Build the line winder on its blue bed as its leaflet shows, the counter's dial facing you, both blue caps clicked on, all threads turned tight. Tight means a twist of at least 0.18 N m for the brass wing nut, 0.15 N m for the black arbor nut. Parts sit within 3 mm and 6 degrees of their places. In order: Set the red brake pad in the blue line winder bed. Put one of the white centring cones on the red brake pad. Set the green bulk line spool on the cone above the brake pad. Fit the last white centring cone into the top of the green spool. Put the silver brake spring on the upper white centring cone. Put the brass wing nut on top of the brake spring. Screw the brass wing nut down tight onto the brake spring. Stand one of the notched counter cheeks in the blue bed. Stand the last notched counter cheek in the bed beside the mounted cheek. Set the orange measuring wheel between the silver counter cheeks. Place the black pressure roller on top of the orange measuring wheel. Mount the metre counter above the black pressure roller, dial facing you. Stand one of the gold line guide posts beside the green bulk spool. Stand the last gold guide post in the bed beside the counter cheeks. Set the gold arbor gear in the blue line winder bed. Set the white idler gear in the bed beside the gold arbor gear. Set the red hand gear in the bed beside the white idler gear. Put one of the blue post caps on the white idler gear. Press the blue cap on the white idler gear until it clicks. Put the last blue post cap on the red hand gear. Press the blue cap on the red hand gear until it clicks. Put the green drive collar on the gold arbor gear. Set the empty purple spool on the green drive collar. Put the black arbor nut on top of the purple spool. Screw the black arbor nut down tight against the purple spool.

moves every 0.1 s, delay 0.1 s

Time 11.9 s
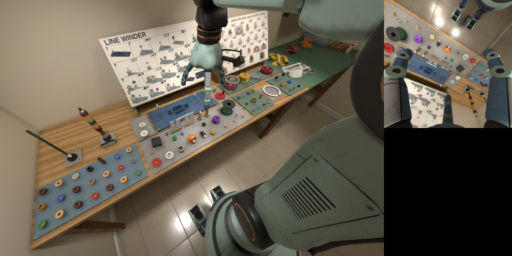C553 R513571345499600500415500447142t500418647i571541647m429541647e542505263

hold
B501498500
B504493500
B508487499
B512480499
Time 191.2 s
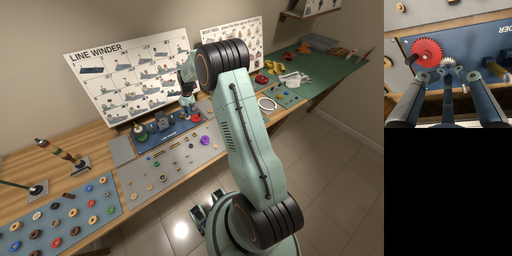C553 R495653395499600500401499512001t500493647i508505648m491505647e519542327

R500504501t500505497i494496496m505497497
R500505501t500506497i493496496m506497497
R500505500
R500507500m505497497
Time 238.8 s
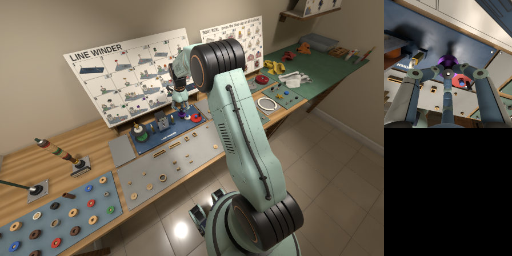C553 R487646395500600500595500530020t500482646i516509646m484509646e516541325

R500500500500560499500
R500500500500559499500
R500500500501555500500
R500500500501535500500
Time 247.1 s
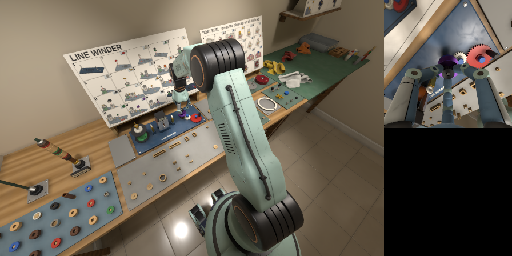C553 R487646395500600500581501442023t500481646i517511646m483509646e516541325

R500501500500442500500t500497500m498502500
R500500500500440500500i501500500
R500500500500442500500
R500500500500442500500
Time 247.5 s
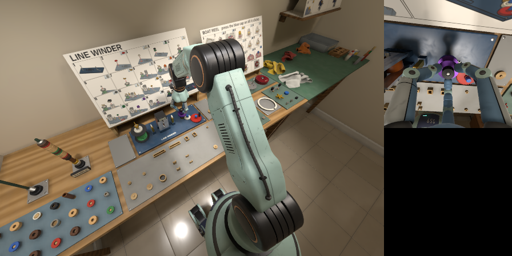C553 R487646395500600500597500524029t500477646i520511646m481511646e516541325

R500500500499441500500t500499500i501501500m499501500
R500500500499441500500
R500501500500441500500
R500500500500442500500
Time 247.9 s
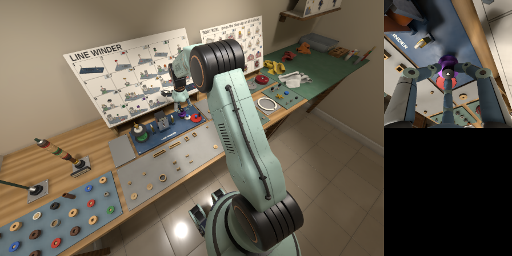C553 R487646395500600500543500590030t500477646i520512646m480512646e516542325

R500500500500441500500
R500500501499441500500
R500500500499441500500
R500500500500441500500
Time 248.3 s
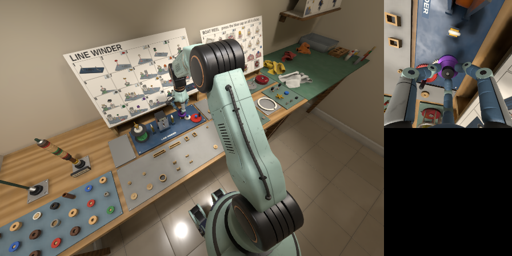C553 R487646395500600500458500591031t500477646i520512646m480512646e516542325

R500500500500442501500i500500501m499500501
R500500500499442500500
R500501500500441500500
R500501500500442500500
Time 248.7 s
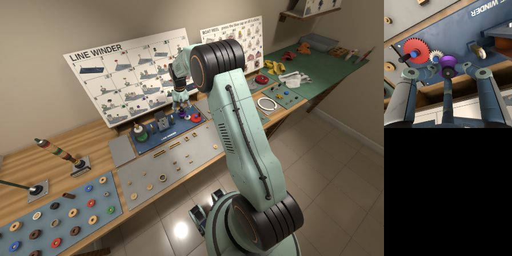C553 R487646395500600500403500525031t500477646i520512647m479512647e516542325

R500501500500442500500m500501500
R500501500499441500500i501500500
R500501500499441500500
R500501500500442500500
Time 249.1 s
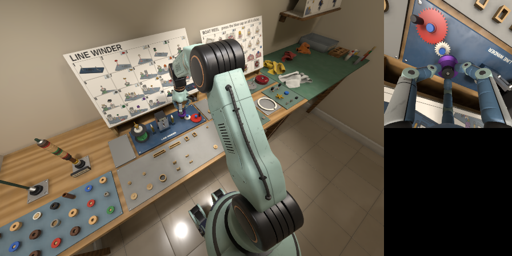C553 R487646395500600500413500451031t500477646i520512647m480511646e516542325

R500500500500440500500
R500500500500441500500
R500501500500446500500
R500501500500465500500
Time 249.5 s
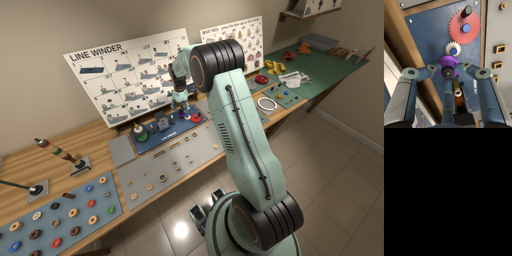C553 R487646395500600500492500400031t500477646i521512647m480512646e516542325

hold
hold
Rm499501501
Rt500504500i496498500m503498500
R500500500m504498500
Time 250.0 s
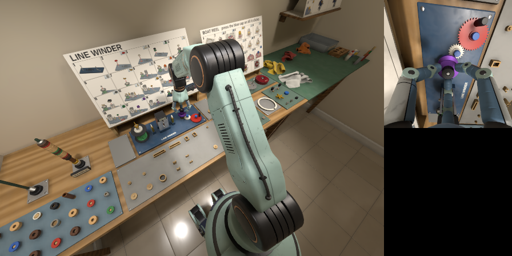C553 R487646395500600500513500401031t500477646i521512647m480512646e516542325

Rt500504500i496498500m504498500
R500500500500500500500t500504500i496498500m504498500
Rt500499500i496497500m504498500
Rt500501499i498499499m502499499
Rt500505498i494496497m506497497
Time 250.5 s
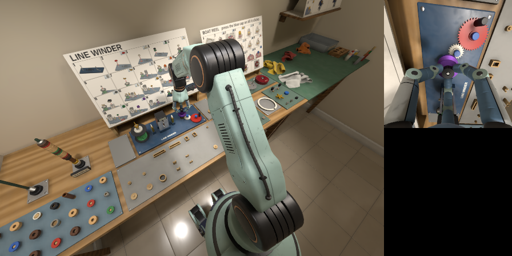C553 R487646395500600500513500401023t500480646i517510647m484509647e516541325

Rt500509497i490495495m509495495
Rt500509496i489494494m510494494
Rm510494495
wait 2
R500500500500504500500
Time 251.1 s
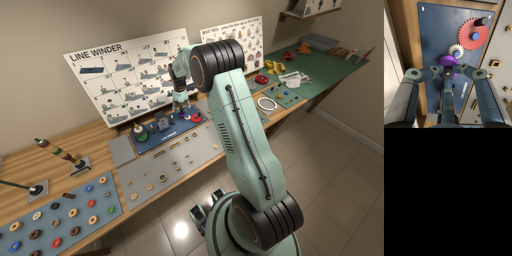C553 R487646395500600500513500401020t500482646i516509646m485509646e516542325

R500500500500523500500
R500500500500543500500
R500500500500553500500
R500500500501554500500
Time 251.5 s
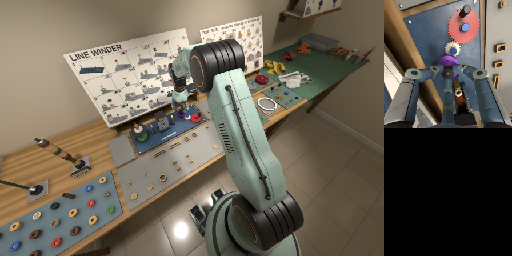C553 R487646395500600500470500405020t500482646i516509646m485509646e516542325

R500500500501555500500
R500500500500554500500
R500500500500554500500
R500500500500555500500
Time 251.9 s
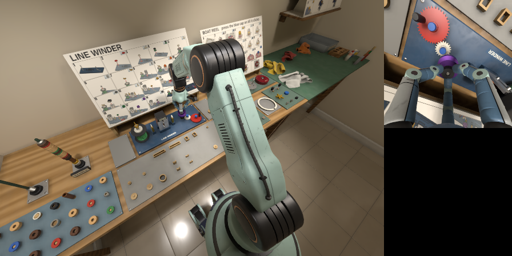C553 R487646395500600500410500456020t500481646i516509646m485509646e516541325

R500500500500555500500
R500500500500555500500
R500499500500554500500
R500499500500554500500
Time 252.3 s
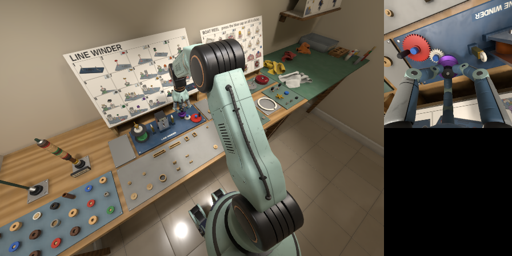C553 R487646395500600500404500527020t500481646i516509646m485509646e516541325

R500500500500555500500
R500500500500555500500
R500499500500555500500
R500499500500554500500
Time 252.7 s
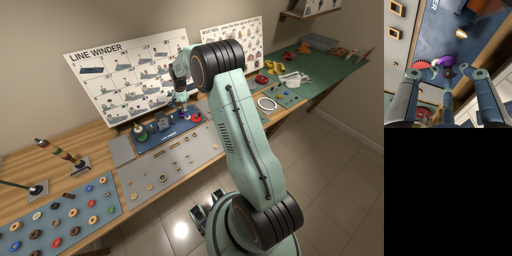C553 R487646395500600500453500588020t500481646i516509646m485509646e516542325

R500500500500555500500
R500499500500554499500t500508497m509493495
R500499500500555499500
R499500500501555500500
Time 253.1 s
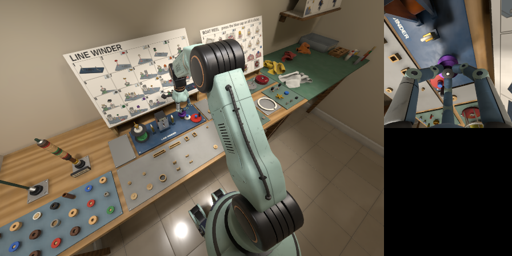C553 R487646395500600500532500595020t500481646i516509646m485509646e516542325

R500500500501555500500
R500499500500555500500
R500499500500556500500
R499500500500555500500
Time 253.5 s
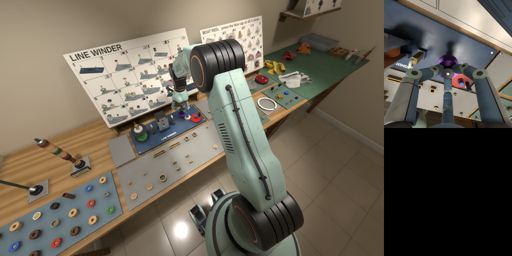C553 R487646395500600500595500532020t500481646i516509646m484509646e516542325

R499500500500554499500
R500499500500554499500
R500499500501555500500
R500500500501551500500
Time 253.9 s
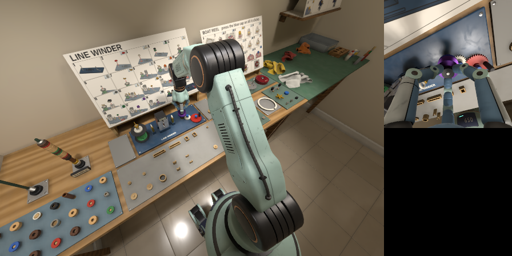C553 R487646395500600500588500453020t500482646i516509646m484509646e516542325

R500500500500533500500
hold
hold
hold
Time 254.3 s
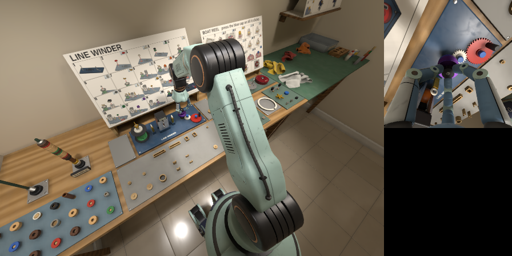C553 R487646395499600500564500423020t500482646i516509646m484509646e516541325

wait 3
Rt500505498i493496497m506495497
R500499500500495500500t500502499i498499499m502498499
R500499500500475500500t500499500i501501500m499501500
R500500500500455500500t500497500i503501500m497502500
R500500500500445500500t500497500i503501500
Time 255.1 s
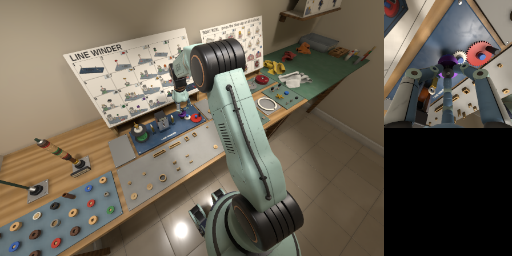C553 R487646395500600500575500434022t500481646i516511646m483509646e516541325

R500500500500442500500
R500500500500440500500t500498500i502501500m498501500
R500500500500441500500m498501500
R500500500499441500500
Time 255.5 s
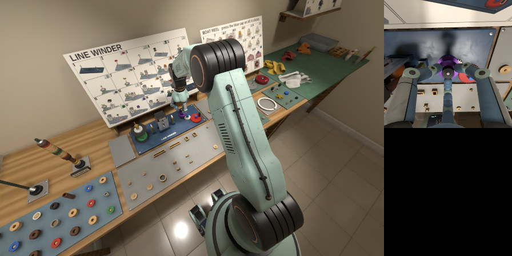C553 R487646395500600500599500513028t500478646i519512646m481511646e516541325

R500500500499441500500t500499500i501500500m499501500
R500500501500441500500
R500500500500442500500
R500500500500442500500
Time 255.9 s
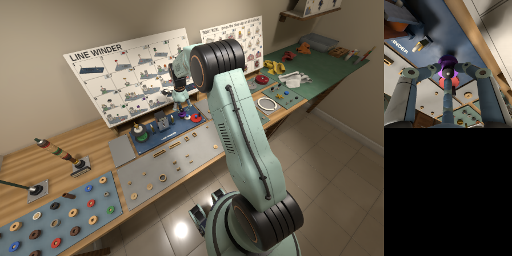C553 R487646395500600500553500585031t500476646i520512646m479512646e516541325

R500500500500441500500
R500500500499440500500
R500500500499441500500
R500500500500441500500
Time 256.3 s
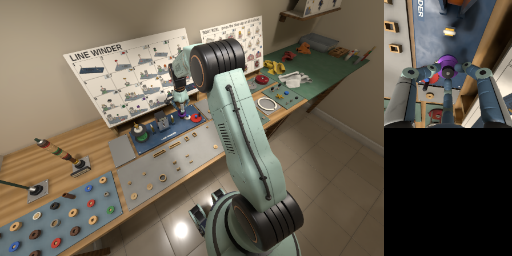C553 R487646395500600500468500595031t500476646i521512646m479512646e516541325

R500500500500442500500
R500500500499441500500
R500500500499440500500
R500500500500440500500
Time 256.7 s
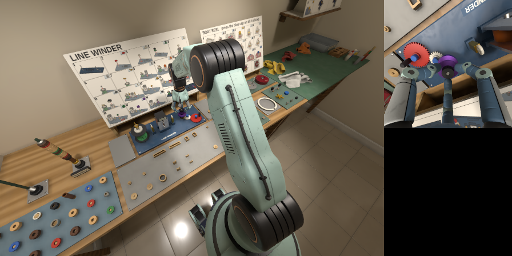C553 R487646395500600500407500537031t500476646i521512646m479512646e516541325

R500500500500441500500
R500500500500442500500
R500500500499441500500
R500500500499440500500
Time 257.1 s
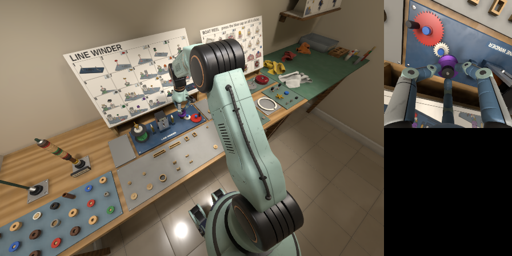C553 R487646395500600500412500452031t500476646i521512646m479512646e516541325

R500500500500441501500
R500500500500441501500
R500500500500445500500
R500500500500466500500
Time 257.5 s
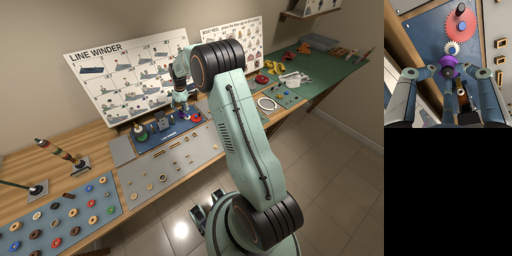C553 R487646395500600500482500402031t500476646i521512646m479512646e516541325

R500500500500487500500
hold
hold
Rt500504500i496498500m504498500
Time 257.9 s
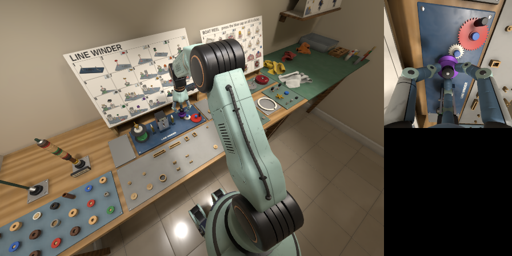C553 R487646395500600500513500401031t500476646i521512646m479512646e516541325

hold
Rt500504500
Rt500504500i496498500m504498500
Rt500504500i496498500m504498500
Rt500502499i497498499m503498499
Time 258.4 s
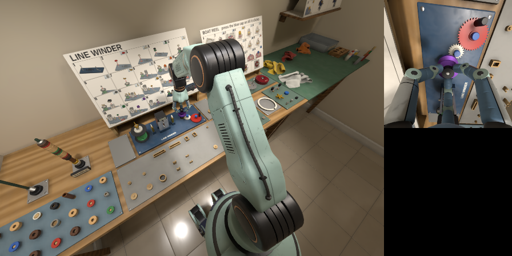C553 R487646395500600500513500401022t500481647i517510647m483510647e516541325

Rt500509496i489493494m511493494
Rt500515492i481489488m519489488
R500500500500504500500t500517491i479488486m521488486
R500500500500522500500
R500500500500542500500i479489487
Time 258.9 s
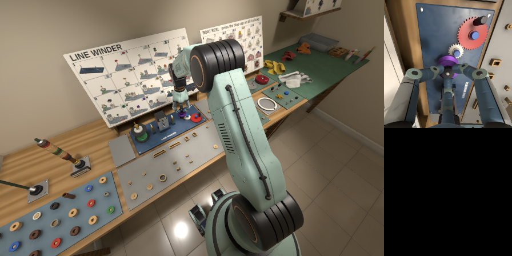C553 R487646395500600500507500400019t500482646i516508646m485509646e516542325

R500499500500552500500m520488488
R500499500500554500500
R500499500500554500500
R500499500500553499500
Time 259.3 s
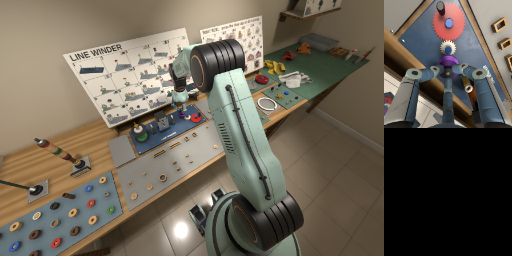C553 R487646395500600500436500423019t500482646i516508646m485509646e516542325

R500499500500554499500
R500499500501555500500
R500499500501554500500
R500499500500554500500
